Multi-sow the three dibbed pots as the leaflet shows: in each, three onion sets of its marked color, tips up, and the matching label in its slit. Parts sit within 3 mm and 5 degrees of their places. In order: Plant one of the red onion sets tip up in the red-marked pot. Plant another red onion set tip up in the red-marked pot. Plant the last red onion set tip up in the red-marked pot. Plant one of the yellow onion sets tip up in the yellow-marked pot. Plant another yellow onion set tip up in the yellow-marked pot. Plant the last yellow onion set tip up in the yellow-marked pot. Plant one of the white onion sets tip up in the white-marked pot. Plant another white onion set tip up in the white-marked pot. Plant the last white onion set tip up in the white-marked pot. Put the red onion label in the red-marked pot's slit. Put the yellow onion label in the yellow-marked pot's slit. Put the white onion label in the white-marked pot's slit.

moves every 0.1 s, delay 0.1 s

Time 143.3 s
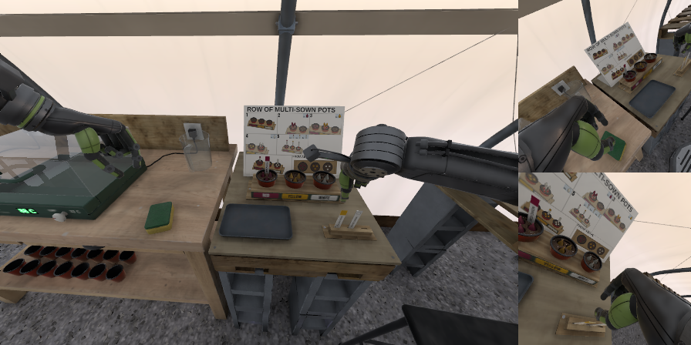C536 R559581339510600501540495592007t515531625i515562626m507544575r490540566l479539559e614539280 L429552329524596489460500408012t515472624i515434625m506457575r490460566l479461560e371552265

R502498524503517506500
R502499524503517506500
R501500524504517506500
R501500524505517506500
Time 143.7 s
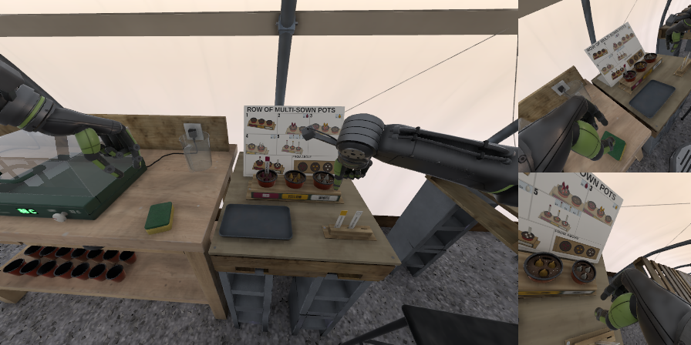C536 R560581350500600504562497578007t515531625i515562626m507544575r490540566l479539559e609540285 L429552329524596489460500408012t515472624i515434625m506457575r490460566l479461560e371552264

R501501523505518505500
R501502523505518505500
R501503523505517505500
R501504523506517505500e483501512
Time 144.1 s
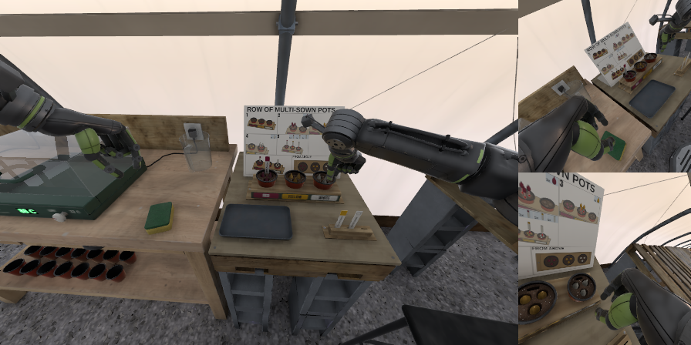C536 R560582361494599511581498558007t515531625i515562626m507544575r490540566l479539559e602542291 L429552329524596489460500408012t515472624i515434625m506457575r490460566l479461560e371552264

R501506522506517504500e483504512
R500507520506517504500e483507512
R500510513506515503500e486507510
R500509506505512502500
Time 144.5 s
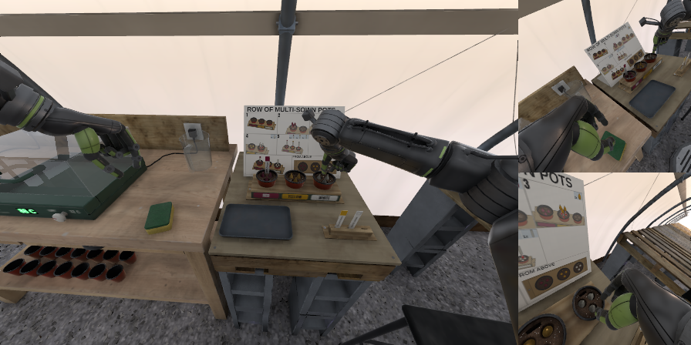C536 R561585370492597521593500536007t515531625i515562626m507544575r490540566l479539559e595543296 L429552329524596489460500408012t515472624i515434625m506457575r490460566l479461560e371552264

R500505502503507501500
R500501500
hold
hold
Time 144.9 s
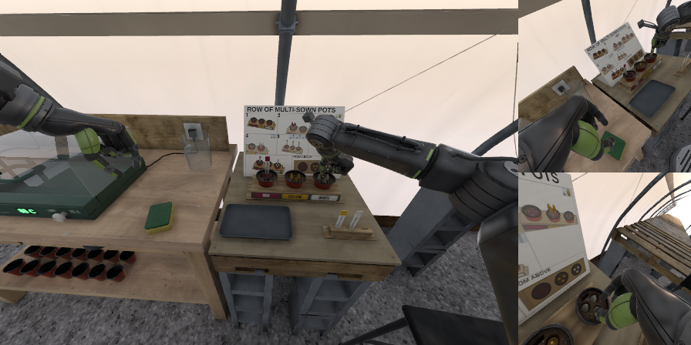C536 R561588372493597525596499528007t515531625i515562626m507544575r490540566l479539559e593545298 L429552329524596489460500408012t515472624i515434625m506457575r490460566l479461560e371552264

hold
R500506499
R501512500499500500500
R501514500
R500510499
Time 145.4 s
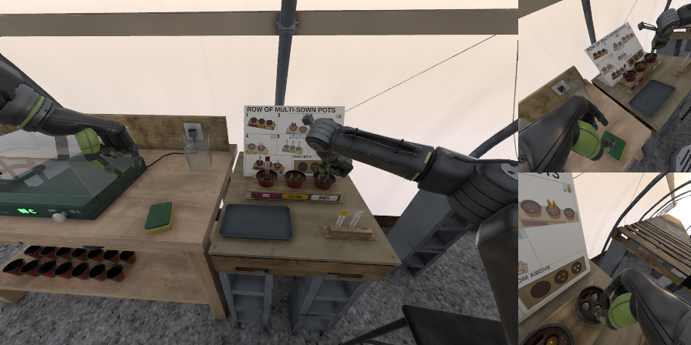C536 R561591372493597524596500528007t515531625i515562626m507544575r490540566l479539559e593547298 L429552329524596489460500408012t515472624i515434625m506457575r490460566l479461560e371552264

R499507498
R499504499
R500502499
hold
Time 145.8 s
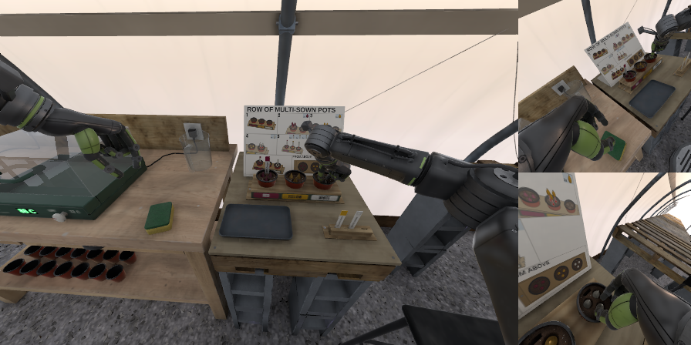C536 R561594372493597524596500528007t515531625i515562626m507544575r490540566l479539559e593549298 L429552329524596489460500408012t515472624i515434625m506457575r490460566l479461560e371552264

Rt500505500i501494500
hold
Rt500505500i501494500
Rt500505500i501493500
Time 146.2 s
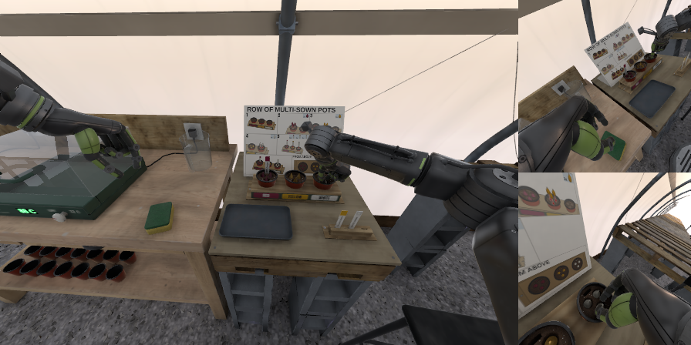C536 R561595372493597524596500528002t515534625i516558626m507544575r490540566l479539559e593549298 L429552329524596489460500408012t515472624i515434625m506457575r490460566l479461560e371552264

Rt500505500
Rt499505500
Rt500501499
Rt500504498i500495498m500500498r500500499l500500499
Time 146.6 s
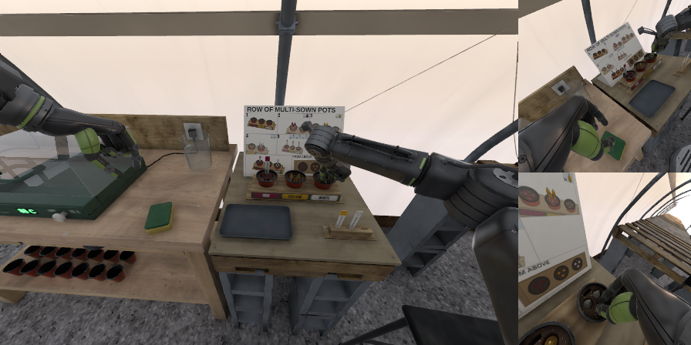C536 R561595372493597524596500528000t515538625i517553626m507544575r490540566l479539559e593549298 L429552329524596489460500408012t515472624i515434625m506457575r490460566l479461560e371552264

Rm500500497r500500497l500501498
Rt500505499i500495499l501500497
Rm500500497r500500497l501500497
Rm500500497r500501498l500501498
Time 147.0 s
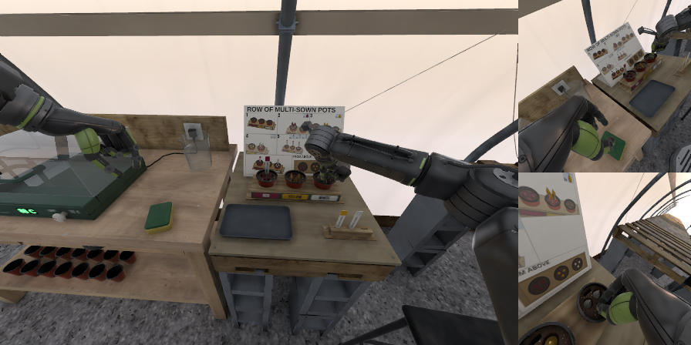C536 R561595372493597524596500528000t515540624i517550625m507544572r490541564l478539558e593549298 L429552329524596489460500408012t515472624i515434625m506457575r490460566l479461560e371552264

Rm500500497r500501498
Rl500501499
hold
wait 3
R502500498
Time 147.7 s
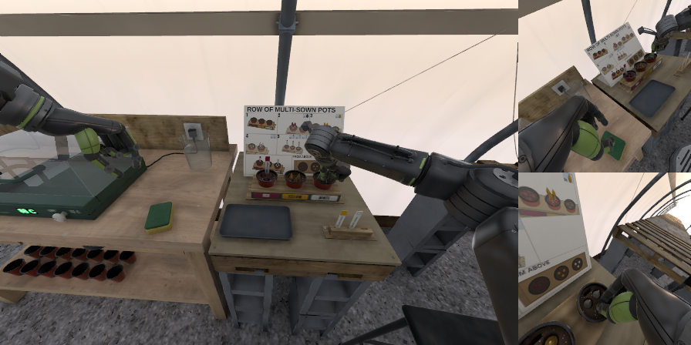C536 R561595372493597524596500528000t515540624i517550625m507544569r490541561l479540555e593549298 L429552329524596489460500408012t515472624i515434625m506457575r490460566l479461560e371552264

R503500497500500501500
R503500497
R504500497
hold
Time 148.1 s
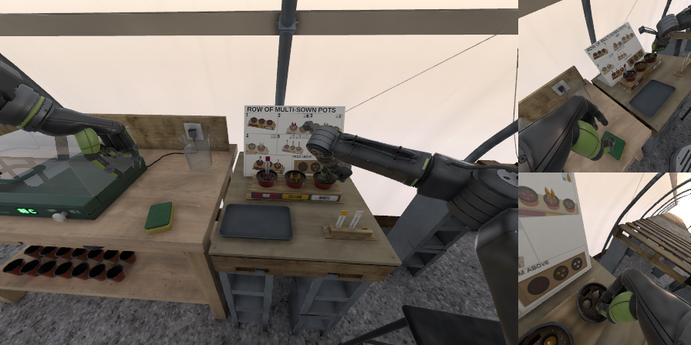C536 R562595372492597524596501528000t516540624i517549625m507544569r490541561l479540555e594549298 L429552329524596489460500408012t515472624i515434625m506457575r490460566l479461560e371552264

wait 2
R501499499500500500500
hold
R501499498
hold
R500499499
hold
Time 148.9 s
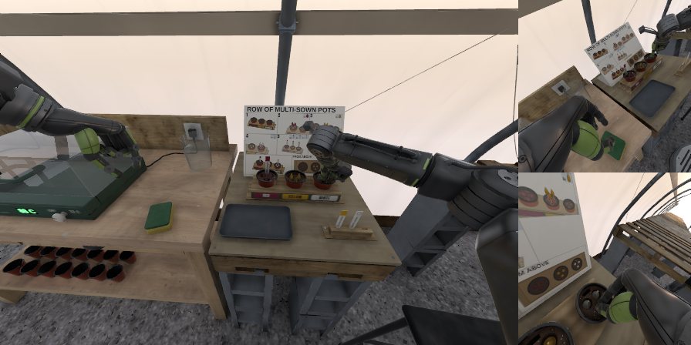C536 R562594372492597524596501528000t516540625i517549625m507544569r490541561l479540555e595549298 L429552329524596489460500408012t515472624i515434625m506457575r490460566l479461560e371552264

hold
Rt500503498i501498499
R500499499i501499499
Rt500502498
Rt499502499
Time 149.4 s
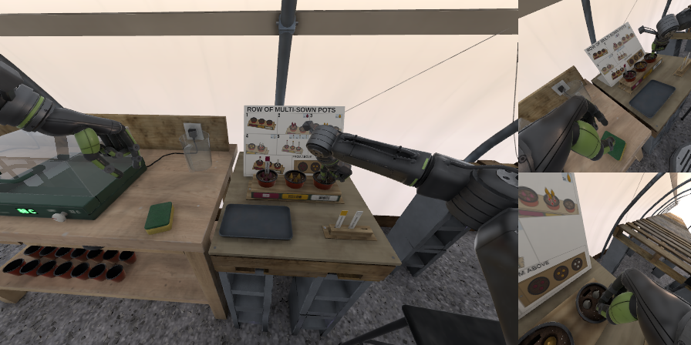C536 R562595372492597524596501528000t516540624i518549625m507544569r490541561l479540555e594549298 L429552329524596489460500408012t515472624i515434625m506457575r490460566l479461560e371552264

Rt499501499i500501500
hold
R501499498t499498499i499505501m500500501r499500501l500500501
R503500497500501500500t499492500i499511502m500500503r499500502l500500502
Rt499488501i498515502m500500505r499500503
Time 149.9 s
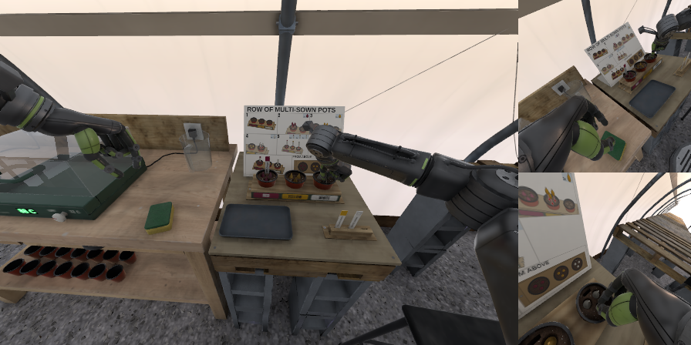C536 R562595372492597524596501528000t516539623i518551624m507544569r490541561l479540555e594549298 L429552329524596489460500408012t515472624i515434625m506457575r490460566l479461560e371552264

Rm500500505r500500502l500500502
Ri499506500r500500502l500500502
Rt500499500
R499496499t500501500r500500502l500499501
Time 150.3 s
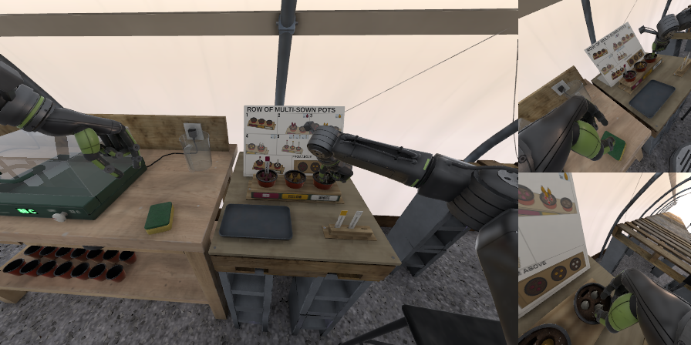C536 R562595371492597524596501527011t515528624i516565626m507544574r490541564l478540558e595549298 L429552329524596489460500408012t515472624i515434625m506457575r490460566l479461560e371552264

R499492499t500502500r500499501
R500487499
R500484499500499499500t500499500l501499501
R500484497498495499500t500500501i499502500
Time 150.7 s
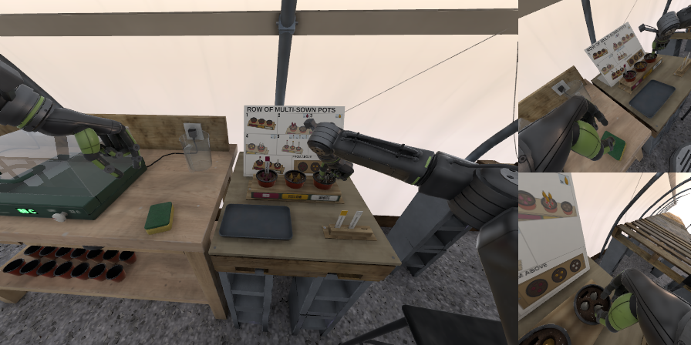C536 R562592371492597524596501527010t515529624i516565626m507544575r490540566l478539559e594548298 L429552329524596489460500408012t515472624i515434625m506457575r490460566l479461560e371552264

R499486494496491498500r500500501
R499487488495487497500t500501500
R498488481495484496500
R499489477495482496500
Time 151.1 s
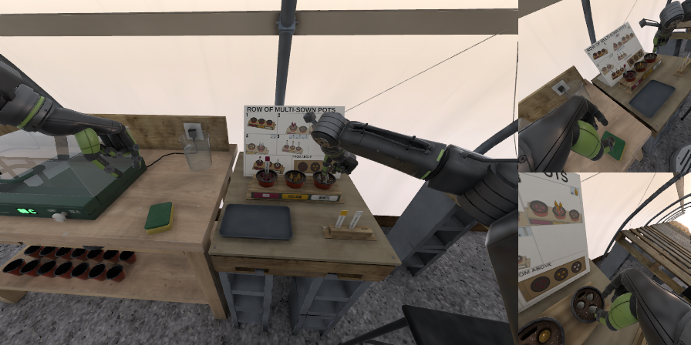C536 R562586369493598518592500539011t515529625i515566626m507544575r490540566l479539560e596545296 L429552329524596489460500408012t515472624i515434625m506457575r490460566l479461560e371552264

R498491475495482496500e515492488
R498494475495483495500
R497495474495483494500
R497496474495483494500
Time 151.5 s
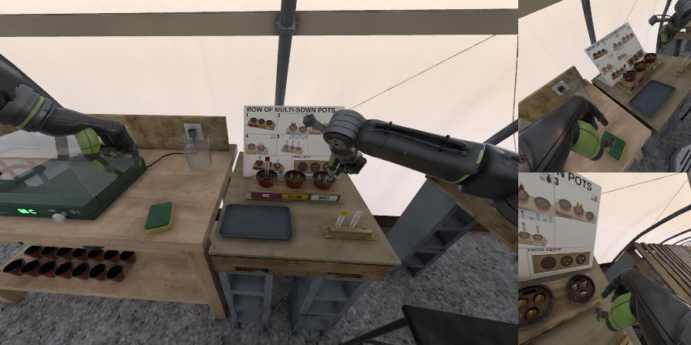C536 R561583359495599510579498562010t515530624i515567626m507544575r490540566l479539560e603542291 L429552329524596489460500408012t515472624i515434625m506457575r490460566l479461560e371552264

R498496474495483495500
R498498474496483494500
R497499474497483494500
R497499474497483494500
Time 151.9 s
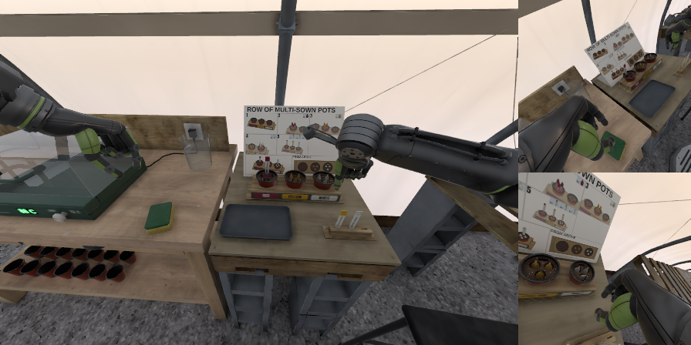C536 R561581347502600503560496580010t515530624i515567626m507544575r490540566l479539560e609541285 L429552329524596489460500408012t515472624i515434625m506457575r490460566l479461560e371552264

R497499474497483493500e510496488
R497501473498483493500
R497503474498483494500
R498503480499485494500
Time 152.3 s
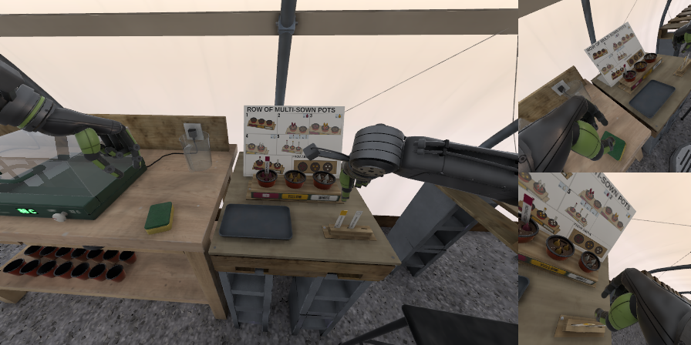C536 R560581338511599501540495592010t515530624i515567626m507544575r490540566l479539560e614540280 L429552329524596489460500408012t515472624i515434625m506457575r490460566l479461560e371552264

R498504486499488495500
R498503492499493497500
R499501497499497499500
R499500499500499500500
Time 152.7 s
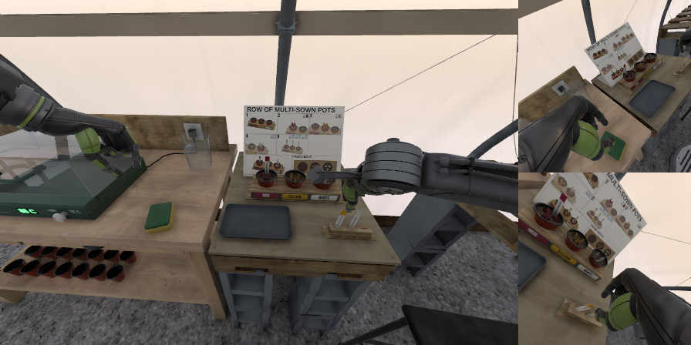C536 R559583330518598503519494598010t515530624i515567626m507544575r490540566l479539560e617541276 L429552329524596489460500408012t515472624i515434625m506457575r490460566l479461560e371552265

hold
hold
hold
R498505499
